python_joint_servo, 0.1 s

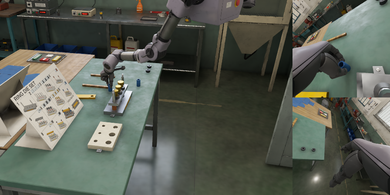R joints -13 69 127 43 -62 40, 449 -425 377, 0 0 -100, 100 0 0, 96, tips 15 -12 123, 26 105 124, 5 106 125, -16 106 122, -40 102 103. L joints 22 0 54 24 -46 -42, 566 210 44, -1 0 -100, -87 50 0, 21, tips 15 -27 124, 22 -63 126, 5 -63 125, -11 -40 66, -27 -38 59. Torso joints 673. Base. Camera -664 1349 869, 55 -68 -48, -77 -64 2
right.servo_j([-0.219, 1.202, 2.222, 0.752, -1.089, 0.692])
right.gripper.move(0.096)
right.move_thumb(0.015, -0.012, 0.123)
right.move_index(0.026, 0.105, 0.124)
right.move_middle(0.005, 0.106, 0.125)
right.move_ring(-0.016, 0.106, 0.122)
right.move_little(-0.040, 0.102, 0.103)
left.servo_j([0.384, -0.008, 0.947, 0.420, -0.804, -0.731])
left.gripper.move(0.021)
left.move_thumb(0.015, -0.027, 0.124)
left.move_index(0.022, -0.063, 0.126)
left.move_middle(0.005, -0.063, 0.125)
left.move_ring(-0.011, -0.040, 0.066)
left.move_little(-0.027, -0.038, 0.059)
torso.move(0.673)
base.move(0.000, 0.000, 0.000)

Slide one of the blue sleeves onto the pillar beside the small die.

left.servo_j([0.381, -0.008, 0.958, 0.416, -0.811, -0.726])
left.gripper.move(0.003)
left.move_thumb(0.017, -0.051, 0.116)
left.move_index(0.021, -0.053, 0.122)
left.move_middle(0.005, -0.053, 0.121)
left.move_ring(-0.011, -0.040, 0.063)
left.move_little(-0.027, -0.038, 0.056)
